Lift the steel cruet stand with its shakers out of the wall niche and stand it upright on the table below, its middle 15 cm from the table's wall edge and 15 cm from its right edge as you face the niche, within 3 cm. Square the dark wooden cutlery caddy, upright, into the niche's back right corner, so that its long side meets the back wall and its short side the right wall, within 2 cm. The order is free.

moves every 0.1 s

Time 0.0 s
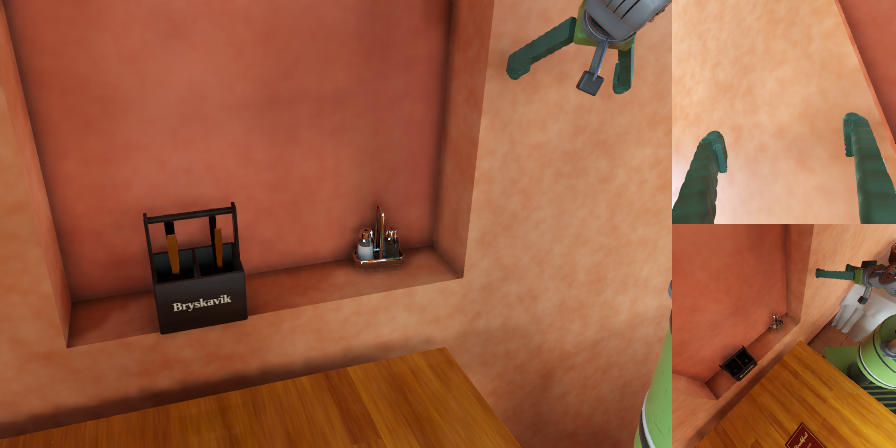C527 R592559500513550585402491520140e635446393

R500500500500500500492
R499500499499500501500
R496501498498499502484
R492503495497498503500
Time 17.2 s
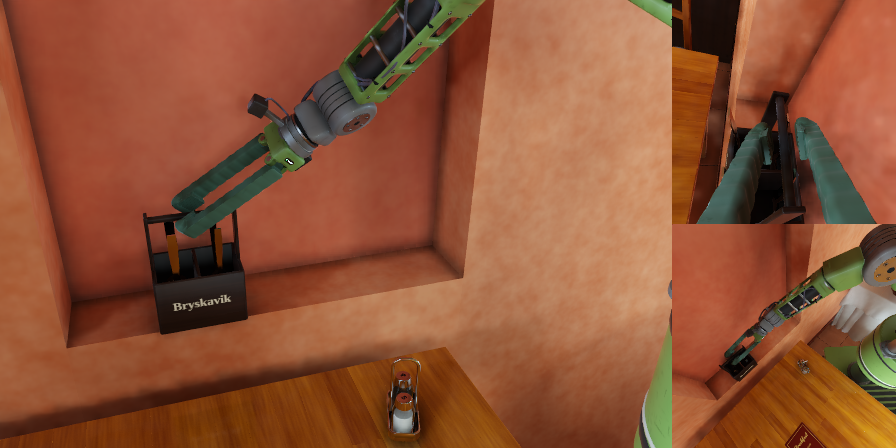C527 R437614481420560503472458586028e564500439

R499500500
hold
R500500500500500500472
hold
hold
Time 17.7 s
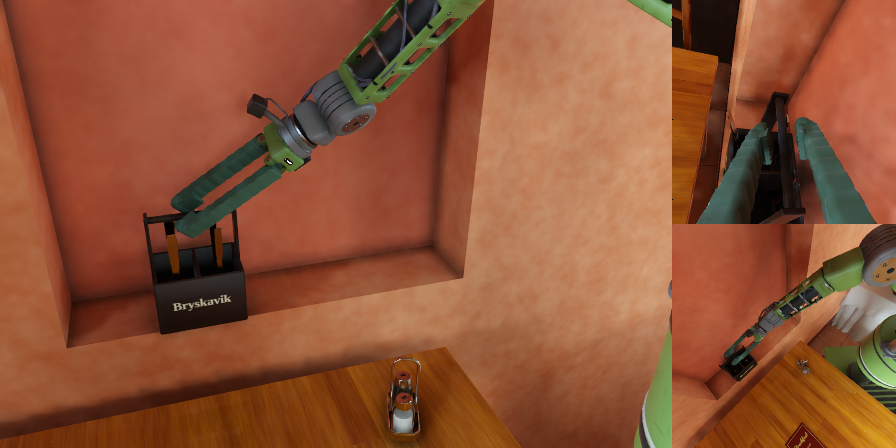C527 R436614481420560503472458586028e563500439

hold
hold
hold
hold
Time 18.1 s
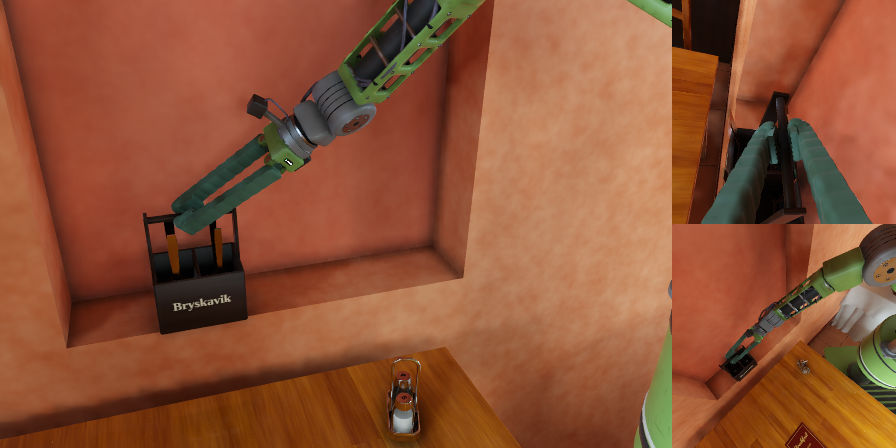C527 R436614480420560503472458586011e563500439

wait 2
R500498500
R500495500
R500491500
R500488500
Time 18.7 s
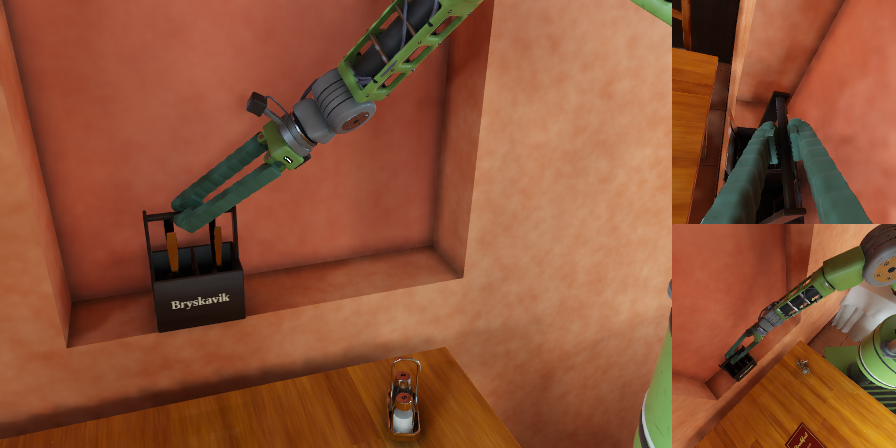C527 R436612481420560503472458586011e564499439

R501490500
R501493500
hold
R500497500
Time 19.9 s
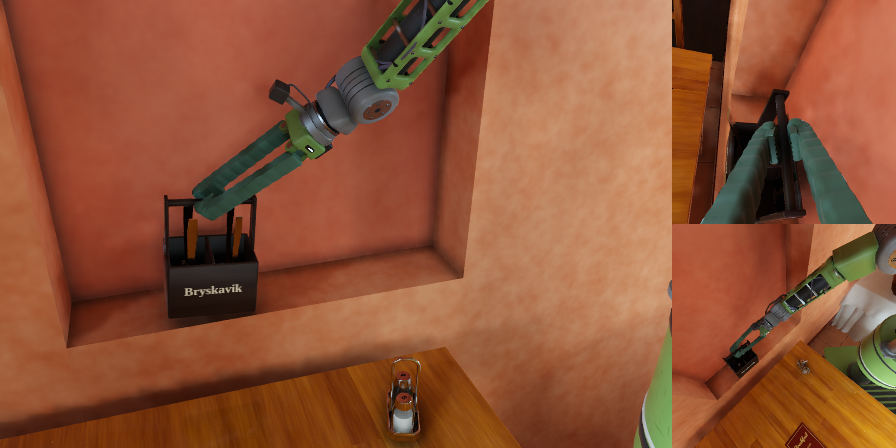C527 R447608484420560508477457587011e569492438

R538497512500505499500
R542497512499506499500
R545498512499507499500
R546499513500508500500
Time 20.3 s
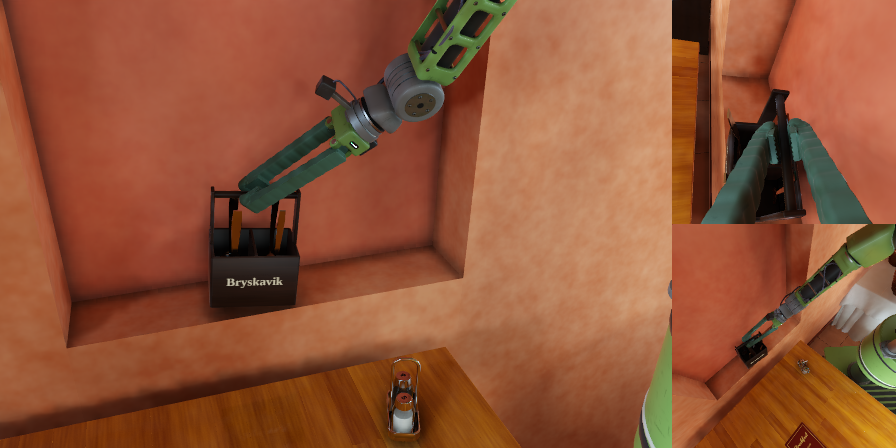C527 R463608489421560514484458589011e577484439

R546499513500508500500
R546500513499508499500
R546499513499508499500
R546500513500507499500
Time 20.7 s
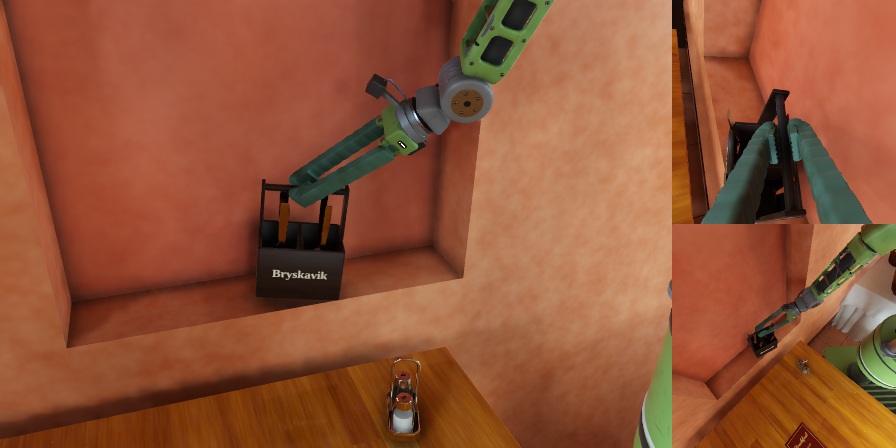C527 R486608496424560525497458591011e586477440

R546500512500507499500
R545500513500507500500
R544500513500507500500
R543501513499506499500
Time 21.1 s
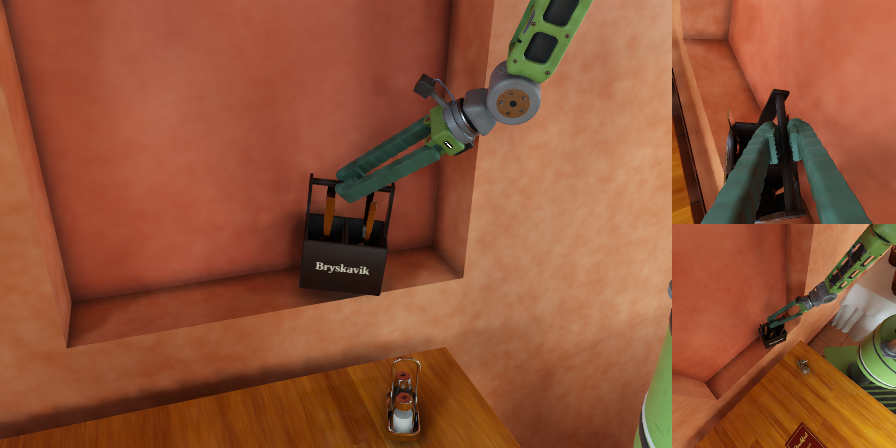C527 R506608502427560533506458590011e594473441

R541502512499505499500
R538501512500504500500
R534502510
R528502508500502500500
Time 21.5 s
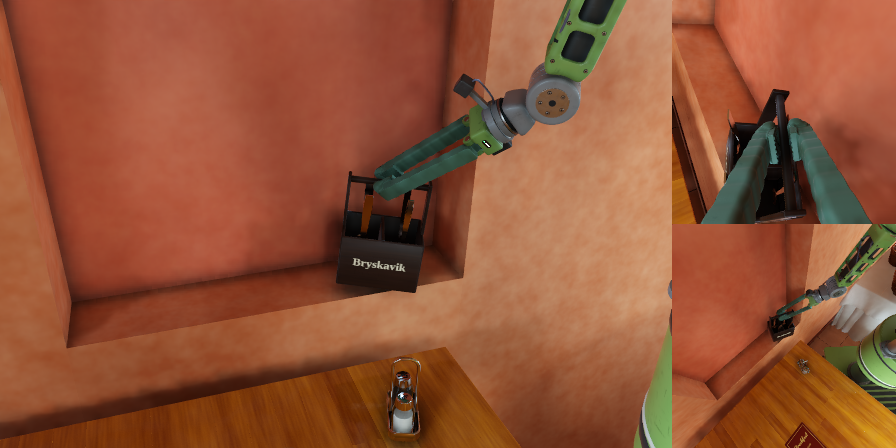C527 R522609506429560536510458590011e602471445

R522502507
R517501505
R512500504
R508500502
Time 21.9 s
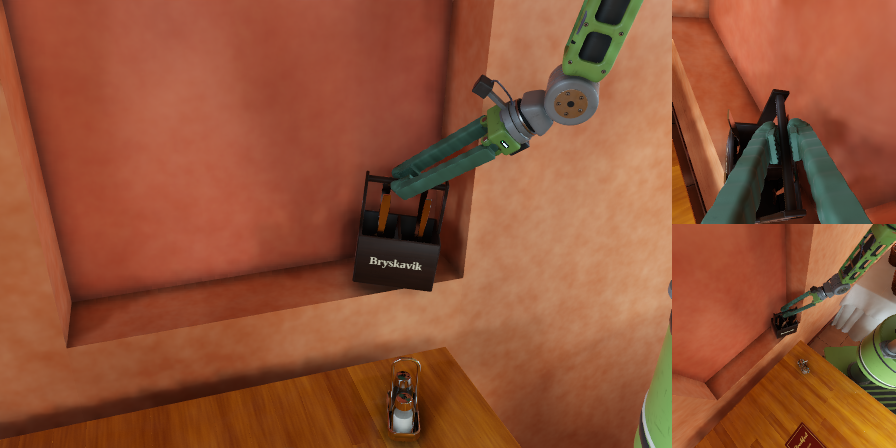C527 R529610509429560537511458590011e606470447

hold
R501499500500501500500
hold
hold
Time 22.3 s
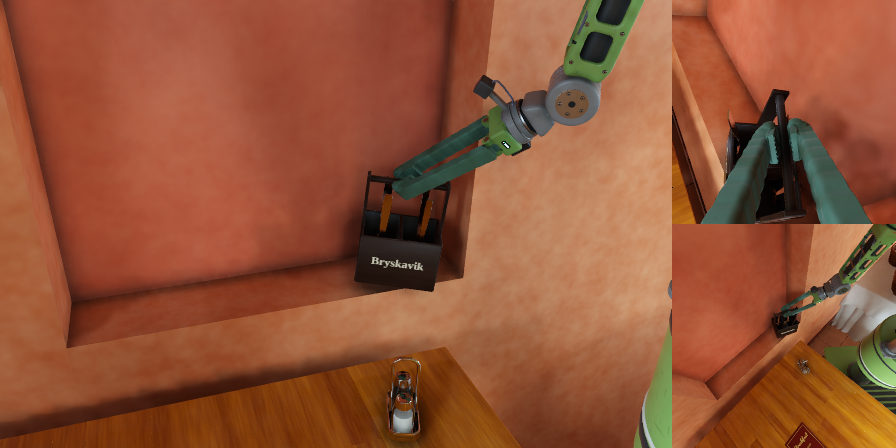C527 R529610509430560537512458590011e606470447

R501501500
R500502500
R497503500500500498500
R494504500500500496500
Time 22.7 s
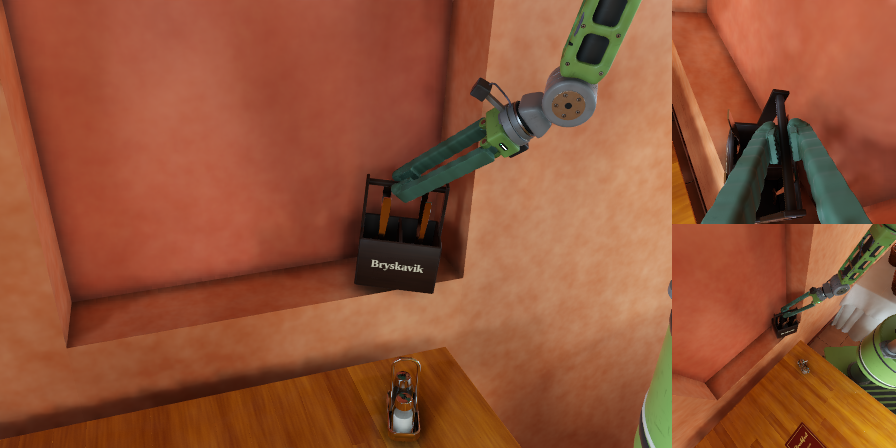C527 R529612509431562537511458590011e605471448

R492504500500500495500
R492503500499500495500
R494502500499500496500
R496501499500500498500
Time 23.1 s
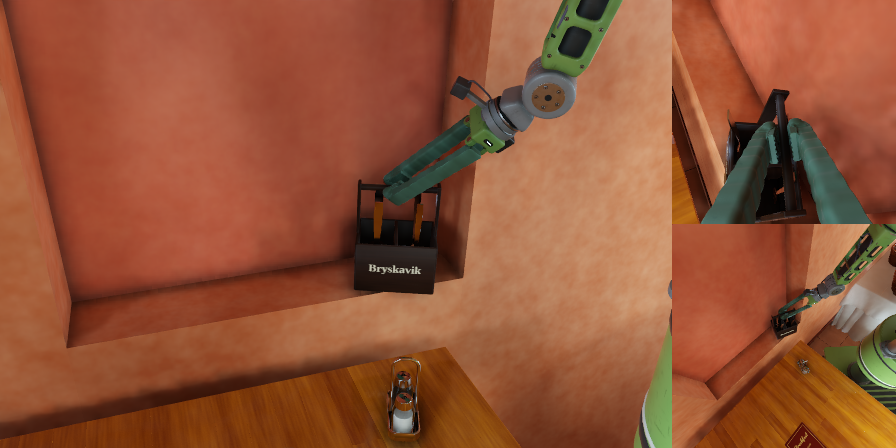C527 R525613509436567537508458590011e602470445

hold
R500500500
hold
hold
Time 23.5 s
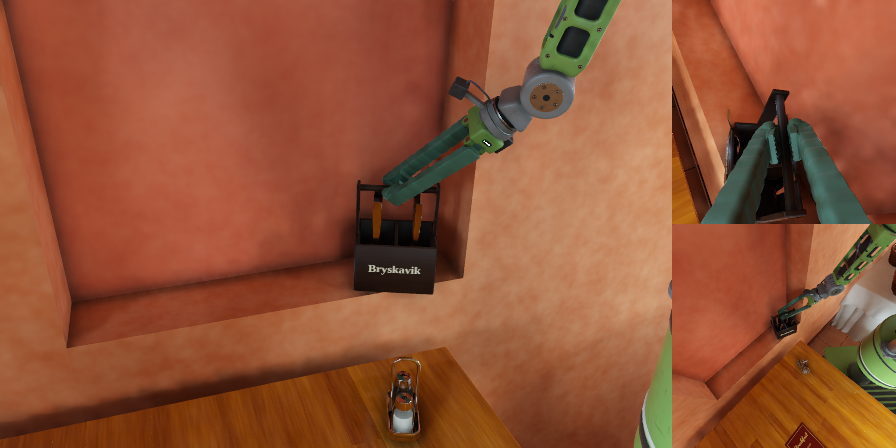C527 R525613509436567537508458590011e602471445

R500499500
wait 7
R500499500500500500519
R500500500
hold
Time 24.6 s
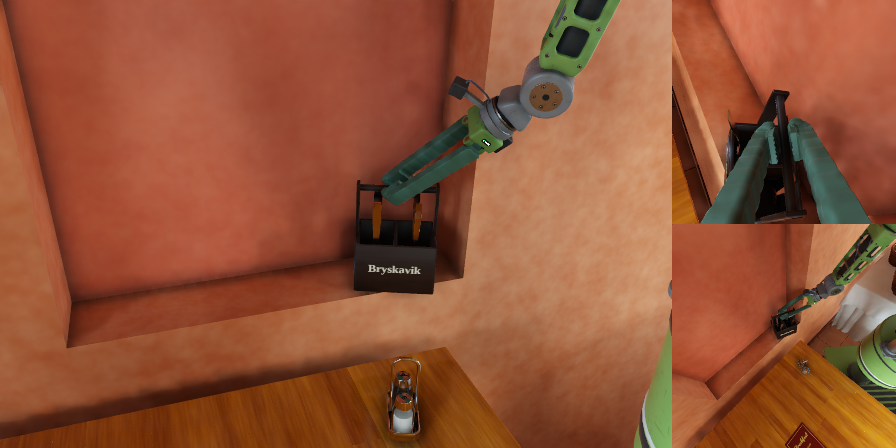C527 R525613509436567537508458591012e602471445

hold
hold
hold
hold
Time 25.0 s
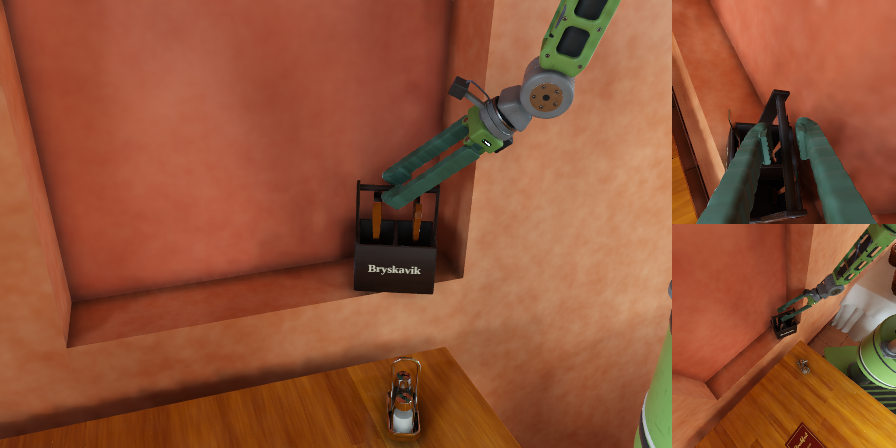C527 R525613509436567537508458590030e602471445

R500501500501501499500
R500501500502501498500
R500501500503502495500
R501501501504504493500
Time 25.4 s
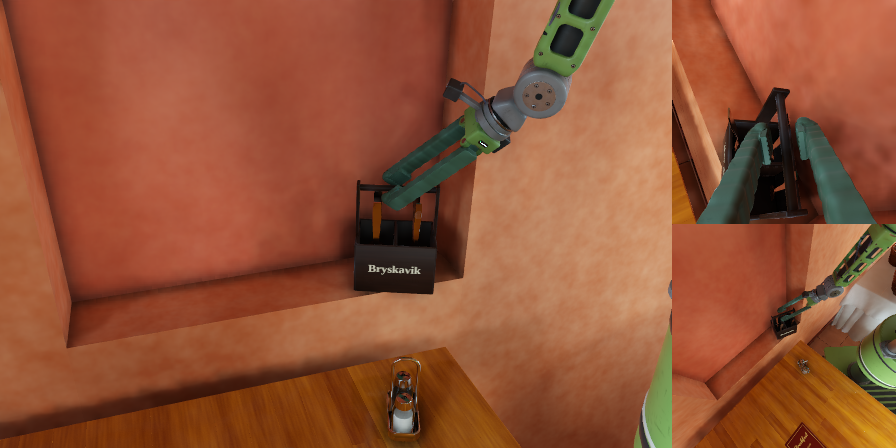C527 R525614510440569541508455589030e600470443

R501500501505505491500
R501501501506505491500
R501501501506505491500
R501501502506506490500
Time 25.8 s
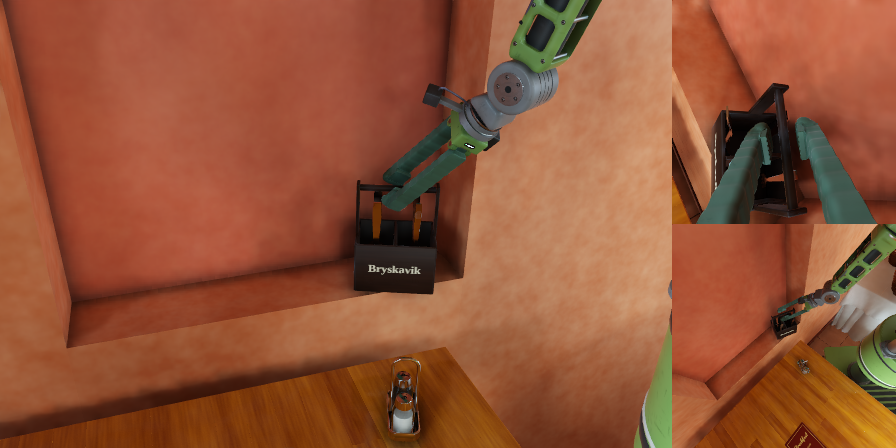C527 R525614510453572551508446584030e596469437

R501500502506506490500
R502501501506506491500
R502501501506507491500
R502501501506507491500
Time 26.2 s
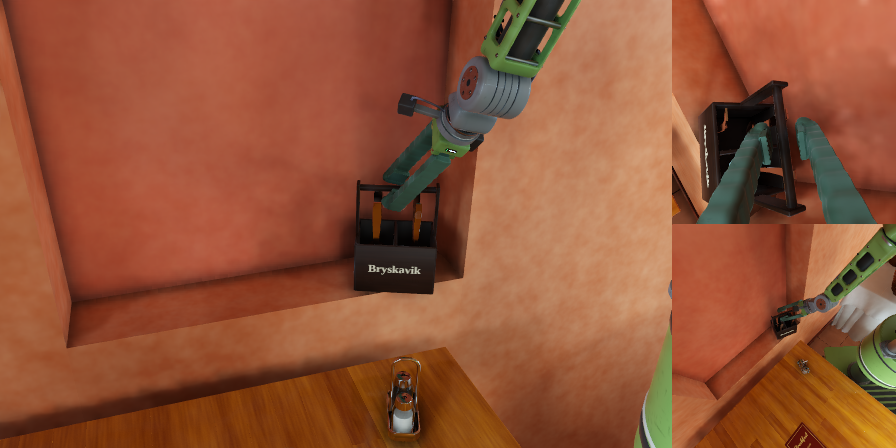C527 R526614511469573561507438578030e589469431

R502501501506507491500
R503501502506507492500
R502501501505505494500
R501501500503504496500
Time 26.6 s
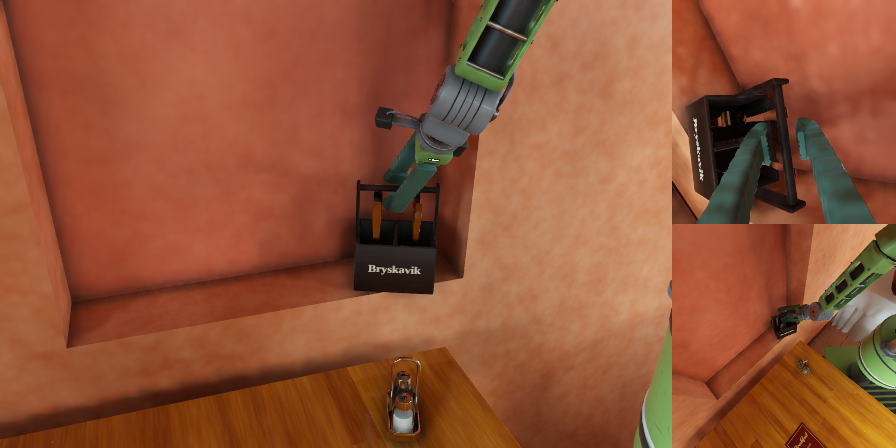C527 R526615511482570569506431572030e582472428

R501500501502502497500
hold
R500500500500500500500
hold
R501500500500500500470
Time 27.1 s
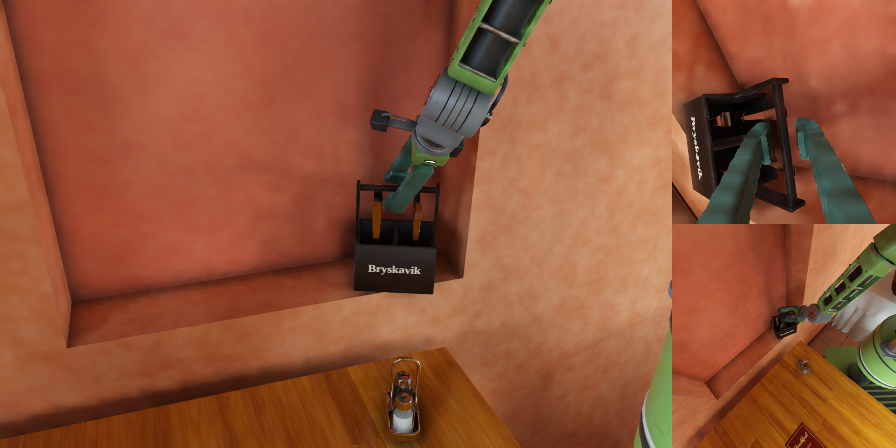C527 R526615511484570569506431572030e581473427

hold
hold
hold
hold
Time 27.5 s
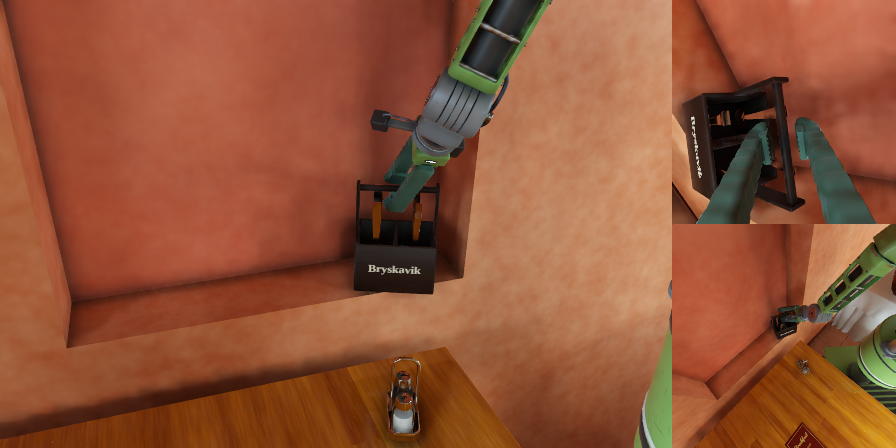C527 R527615511484570569506430572028e581473427

hold
hold
hold
R499500500
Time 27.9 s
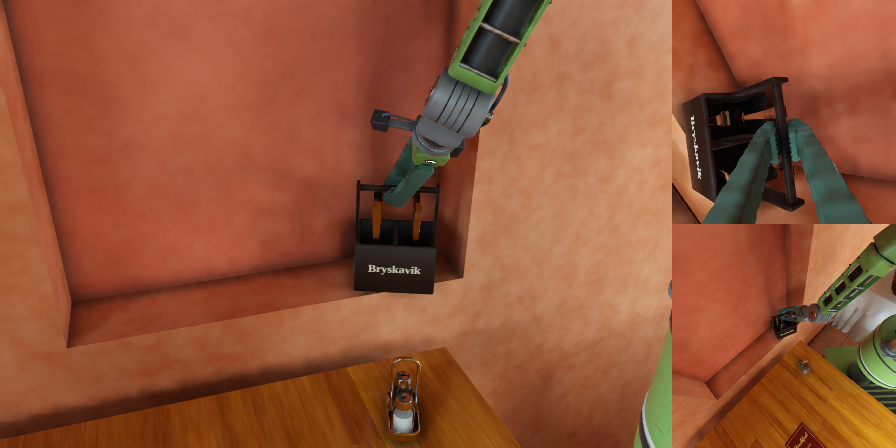C527 R527615511484570569506430572007e581473427

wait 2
R500499500
R500498500
R501495500
R502492501
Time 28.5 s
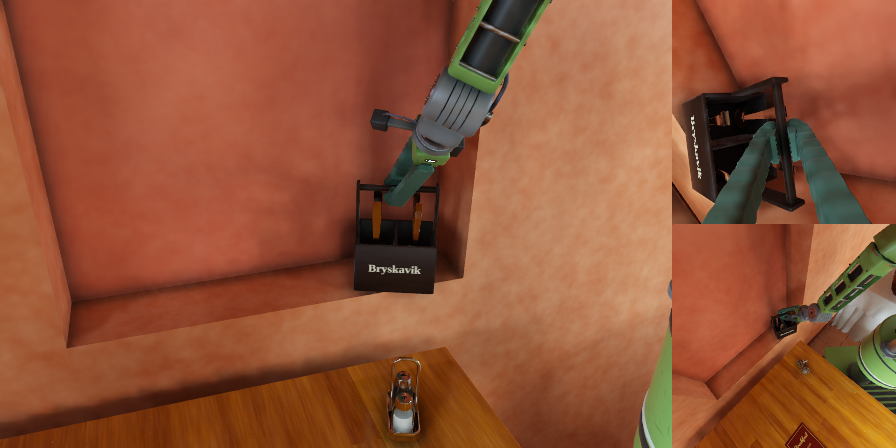C527 R527614511484570569506431572007e582473427

R503491501
R502493500
R500495499
R500497499
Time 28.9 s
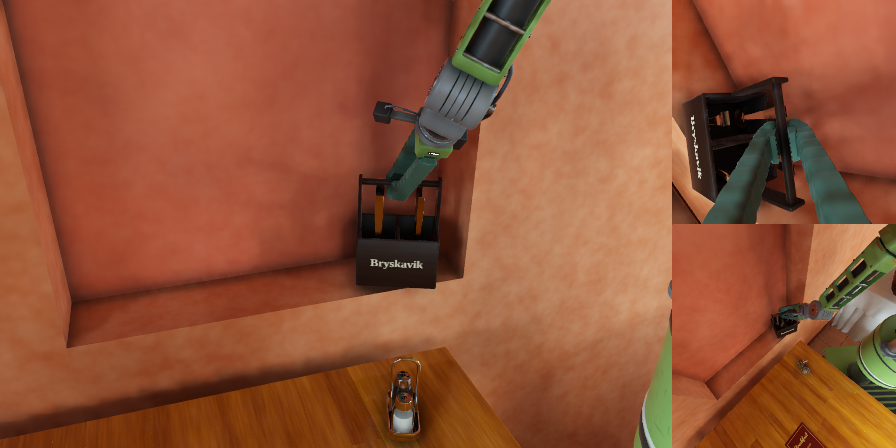C527 R528612511484570569506431572007e583471427

hold
hold
R501499501500499500500
R502499502500497500500
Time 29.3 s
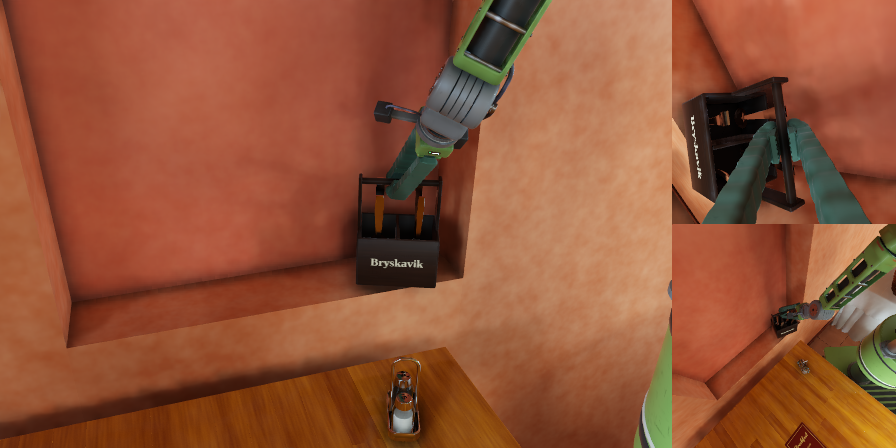C527 R528612512483570569505430572007e584471427

R503498504500493500500
R504498507500490500500
R505499509500488500500
R505499509500487500500
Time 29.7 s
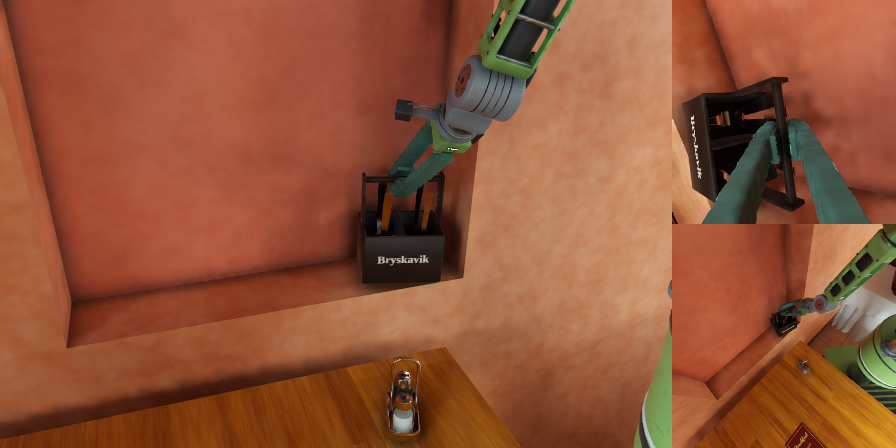C527 R529612515471570566494430572007e588469430

R506499509500487499500
R507499509500488499500
R507501510500490499500
R507501511500493500500
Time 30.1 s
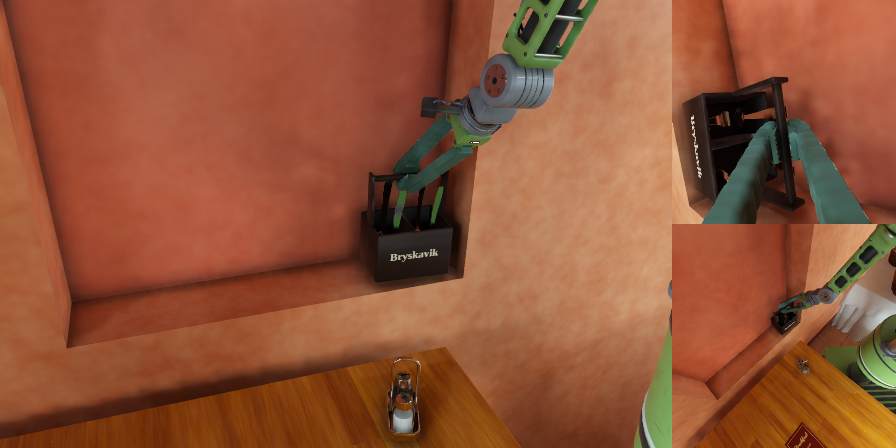C527 R532612519462570560483431570007e595469436

R507502510500495500500
R507503509
R505504507501499499500
R502503504
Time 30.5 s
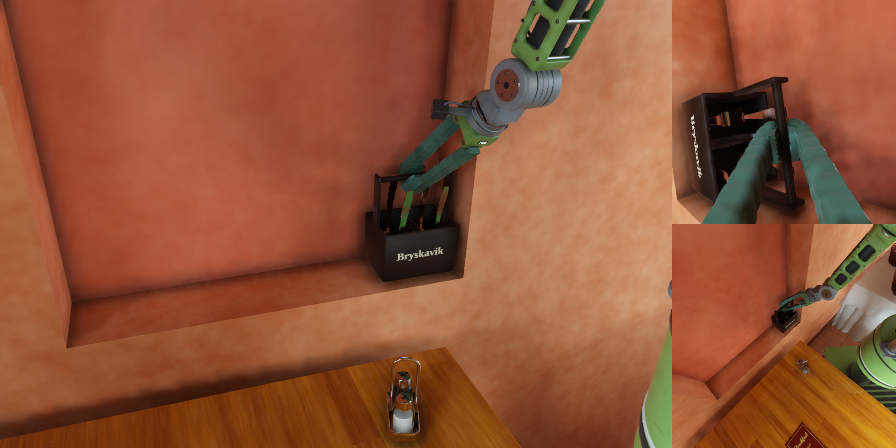C527 R535614523459570558479430569007e597470441

R501502502500500500500
R501501501
R501500500
hold
hold
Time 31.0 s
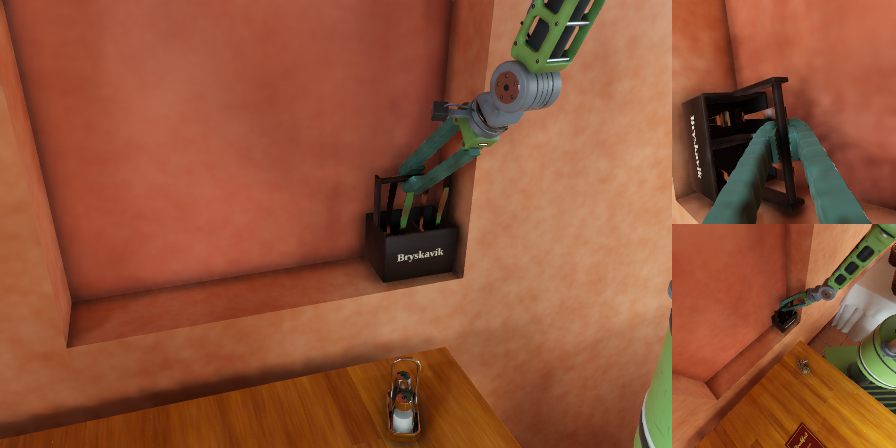C527 R535615524459570558479430569007e597471441

R500501500500500500521
hold
hold
R501500500
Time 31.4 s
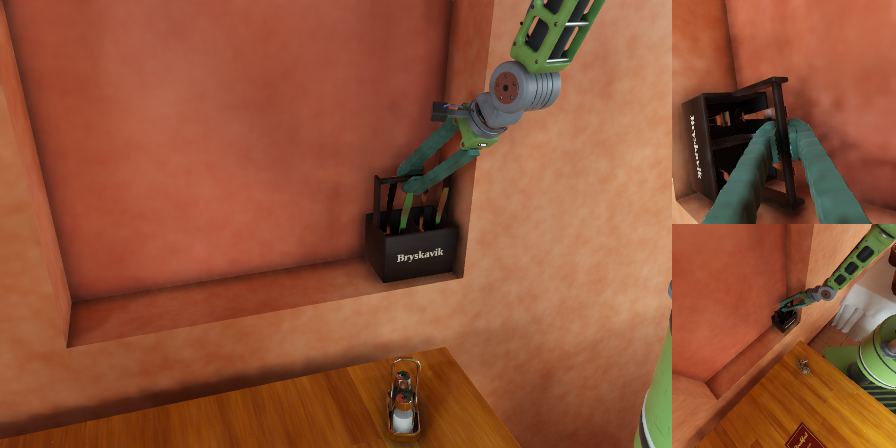C527 R535615523459570558479430569008e597471442

hold
hold
hold
hold
R501499499
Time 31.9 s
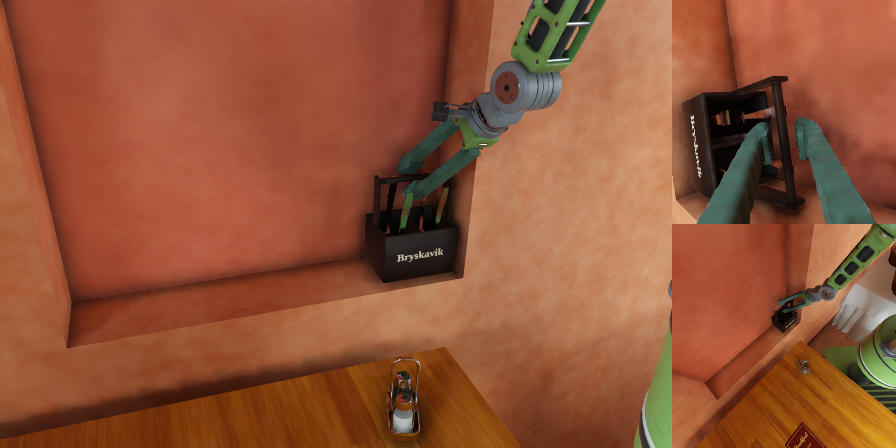C527 R535615524459570558479430569028e597471442

R502497497
R505492493
R508486489
R510480485500500500507
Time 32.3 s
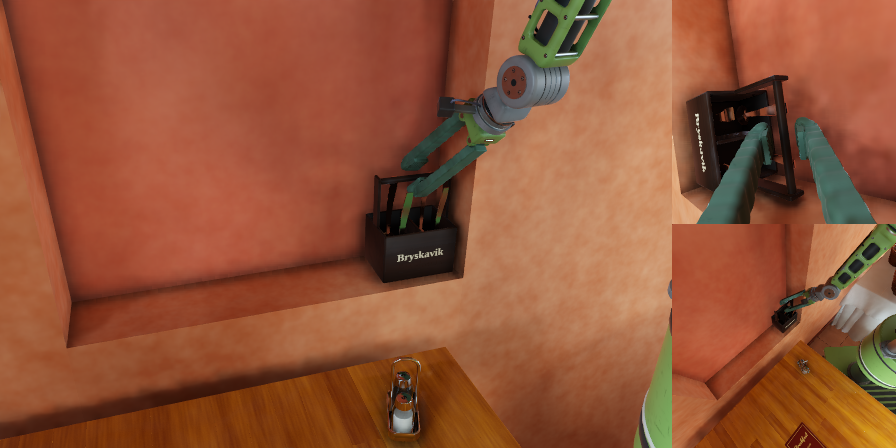C527 R537611521459570558479430569028e599468438

R512474483
R513470482500500500517
R514467480
R513468481
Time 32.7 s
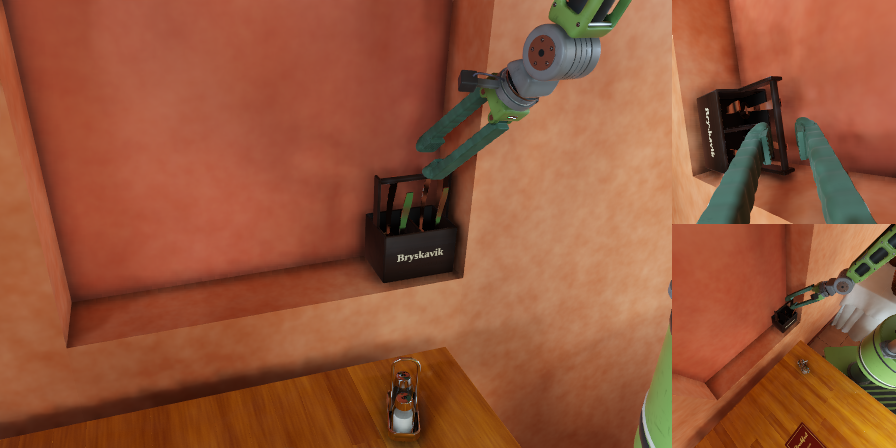C527 R543598512459570559479430568030e609458426

R512472483
R509479487
R506486491
R503492496
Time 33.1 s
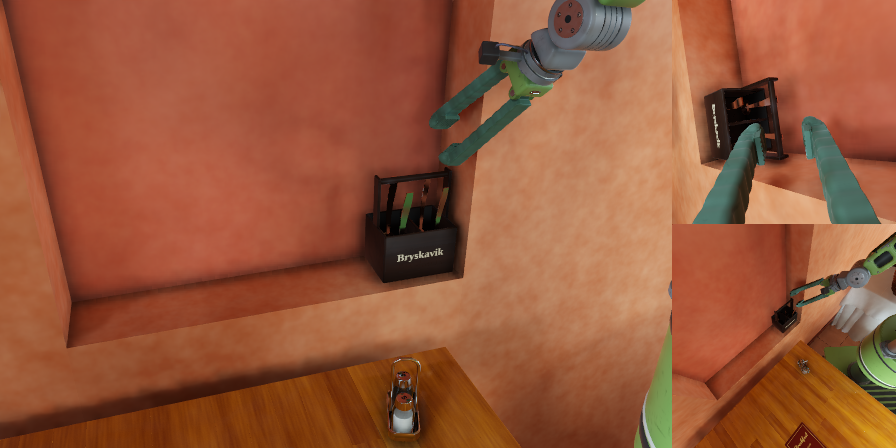C527 R547588506459570559479430568045e618452416

R501497499
hold
hold
hold
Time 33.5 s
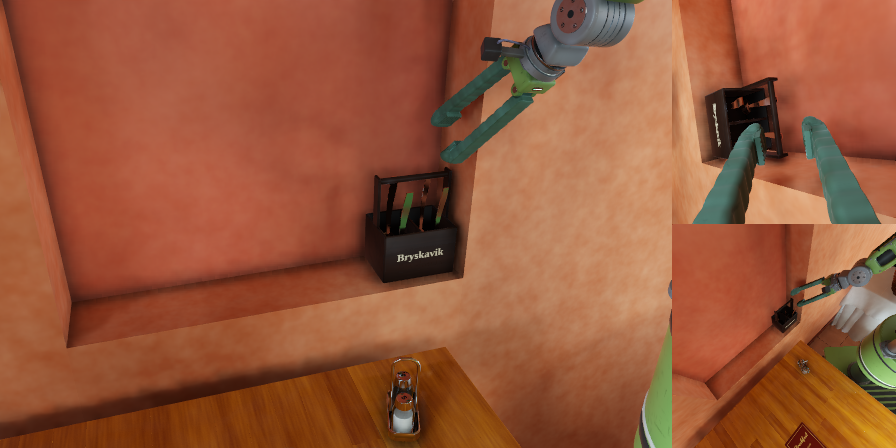C527 R547588506459570558479430569045e618451415

hold
hold
hold
hold
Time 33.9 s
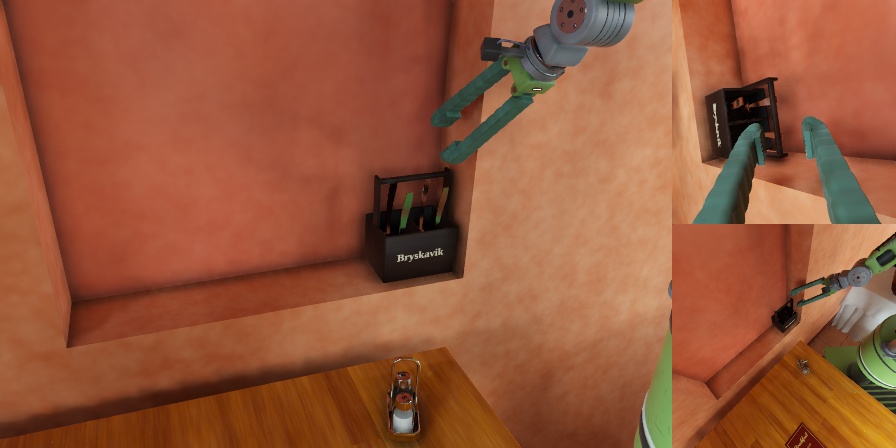C527 R547588506459570558479430569045e618451415

done
